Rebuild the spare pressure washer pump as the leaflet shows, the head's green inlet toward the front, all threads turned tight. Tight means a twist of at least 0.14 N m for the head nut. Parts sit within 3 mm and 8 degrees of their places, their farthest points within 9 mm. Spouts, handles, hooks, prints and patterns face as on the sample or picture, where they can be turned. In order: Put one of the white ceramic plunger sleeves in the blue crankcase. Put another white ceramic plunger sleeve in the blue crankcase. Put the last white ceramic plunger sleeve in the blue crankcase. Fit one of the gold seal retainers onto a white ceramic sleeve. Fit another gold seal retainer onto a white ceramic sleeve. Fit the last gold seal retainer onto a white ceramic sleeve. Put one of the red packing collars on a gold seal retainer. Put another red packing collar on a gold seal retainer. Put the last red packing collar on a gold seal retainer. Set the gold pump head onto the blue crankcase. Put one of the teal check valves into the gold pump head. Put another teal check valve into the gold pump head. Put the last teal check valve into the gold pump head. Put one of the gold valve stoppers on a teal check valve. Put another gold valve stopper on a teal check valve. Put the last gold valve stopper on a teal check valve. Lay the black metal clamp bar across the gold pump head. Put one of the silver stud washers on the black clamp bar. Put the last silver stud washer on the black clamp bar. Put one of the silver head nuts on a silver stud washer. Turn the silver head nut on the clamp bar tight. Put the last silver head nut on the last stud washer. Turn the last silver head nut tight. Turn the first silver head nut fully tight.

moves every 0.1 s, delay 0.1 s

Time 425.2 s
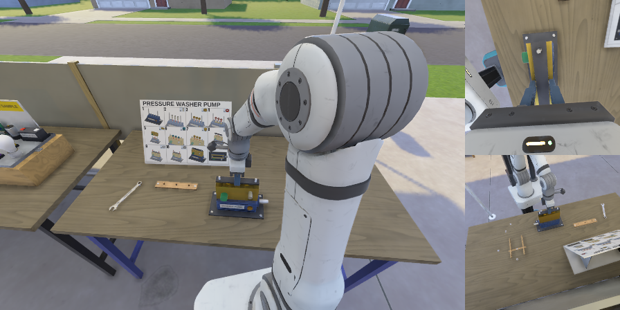C542 R504632364500600500508500600033e523517294

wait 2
R501489500
R505479499
R517475496
R531480492500500500497
R545491489
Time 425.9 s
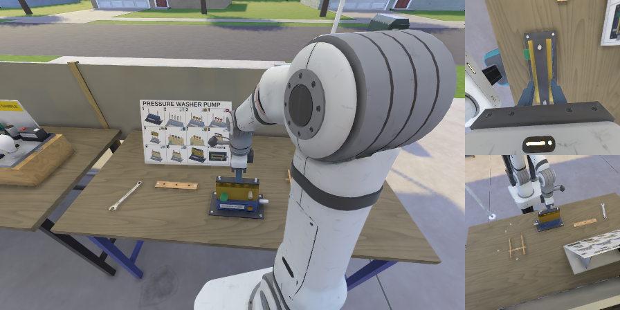C542 R508625363500600500508500600033e526515287

R554501486
R557511484
R557516484
R555520483
R554523483
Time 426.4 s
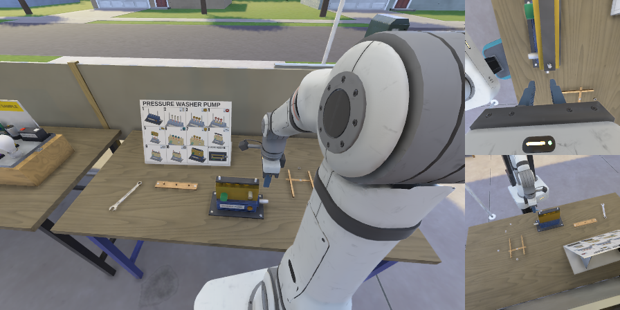C542 R532627357499600500508500600030e530515282

R553525481
R552527481
R551529481
R550531481
R549533480
